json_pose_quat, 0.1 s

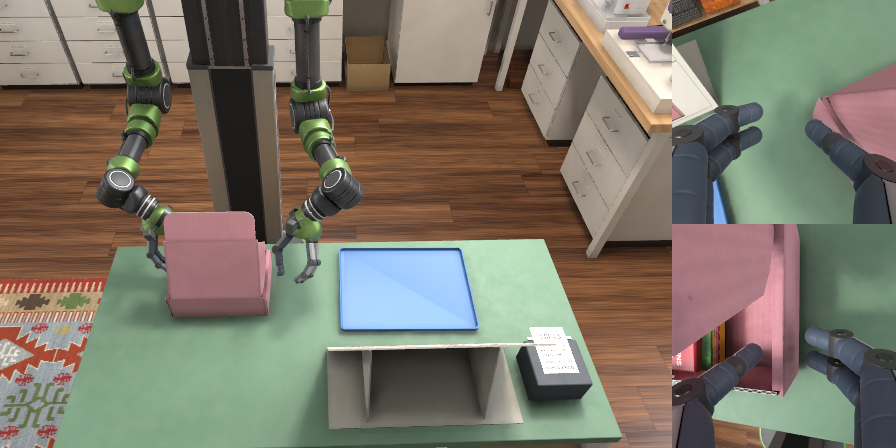R 455 -88 913, 40 23 -89, 8 -97 -22, 36, tips 0 -27 145, 12 26 146, -12 26 147. L 555 209 982, 65 -28 -70, -50 -86 -12, 36, tips 0 27 146, 12 -26 146, -12 -26 147. Base. Camera 1308 271 1971, -68 4 -74, 4 100 1
{"right": {"position": [0.455, -0.088, 0.913], "rotation": [0.116, -0.971, -0.014, -0.207], "gripper": 0.036, "thumb": [0.000, -0.027, 0.145], "index": [0.012, 0.026, 0.146], "middle": [-0.012, 0.026, 0.147]}, "left": {"position": [0.555, 0.209, 0.982], "rotation": [0.046, 0.883, -0.264, 0.384], "gripper": 0.036, "thumb": [0.000, 0.027, 0.146], "index": [0.012, -0.026, 0.146], "middle": [-0.012, -0.026, 0.147]}, "base": [0.000, 0.000, 0.000]}

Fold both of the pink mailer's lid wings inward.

{"right": {"position": [0.455, -0.088, 0.912], "rotation": [0.117, -0.971, -0.014, -0.207], "thumb": [0.000, -0.027, 0.146], "index": [0.012, 0.026, 0.147]}, "left": {"position": [0.494, 0.212, 0.979], "rotation": [0.097, 0.954, -0.106, 0.264]}}
